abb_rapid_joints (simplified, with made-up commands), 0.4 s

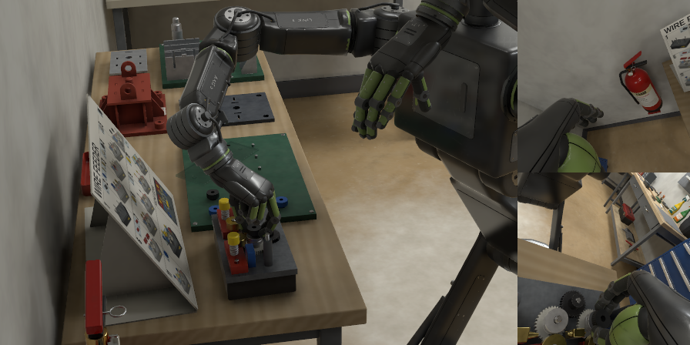R joints 97 27 -110 76 -42 74 85, 466 -86 965, 2 0 -100, -66 76 -1, 18, tips 14 31 124, 23 63 125, 6 65 126, -10 43 56, -22 42 51. L joints 128 54 -79 113 95 -100 60, 403 212 1278, 0 0 -100, -100 0 0, 96, tips 15 12 123, 21 -106 124, 4 -106 125, -13 -107 122, -28 -104 102. Torso joints 446. Base. Camera 1109 1028 1766, -45 -76 -47, -85 53 -4
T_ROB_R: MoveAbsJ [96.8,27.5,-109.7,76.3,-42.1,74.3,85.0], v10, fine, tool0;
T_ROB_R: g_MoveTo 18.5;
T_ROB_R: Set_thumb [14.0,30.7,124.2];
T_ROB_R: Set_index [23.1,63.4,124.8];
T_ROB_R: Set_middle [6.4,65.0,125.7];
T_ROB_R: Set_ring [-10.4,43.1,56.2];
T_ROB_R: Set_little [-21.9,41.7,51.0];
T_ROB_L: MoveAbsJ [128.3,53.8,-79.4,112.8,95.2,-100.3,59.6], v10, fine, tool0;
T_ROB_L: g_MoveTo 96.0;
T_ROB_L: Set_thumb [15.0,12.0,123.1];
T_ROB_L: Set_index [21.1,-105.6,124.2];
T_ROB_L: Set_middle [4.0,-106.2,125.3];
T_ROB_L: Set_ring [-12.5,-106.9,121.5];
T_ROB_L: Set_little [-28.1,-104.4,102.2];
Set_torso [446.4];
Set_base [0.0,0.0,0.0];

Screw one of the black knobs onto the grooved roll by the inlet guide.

T_ROB_R: MoveAbsJ [108.2,37.8,-124.0,100.0,-51.2,34.7,133.3], v300, fine, tool0;
T_ROB_R: g_MoveTo 2.7;
T_ROB_R: Set_thumb [15.9,43.3,120.6];
T_ROB_R: Set_index [23.0,59.5,123.8];
T_ROB_R: Set_middle [5.6,56.5,122.8];
T_ROB_R: Set_ring [-10.5,43.4,56.0];
T_ROB_R: Set_little [-21.2,40.8,51.6];
T_ROB_L: MoveAbsJ [128.0,53.9,-79.6,113.0,95.0,-100.2,59.7], v10, fine, tool0;
Set_torso [448.2];
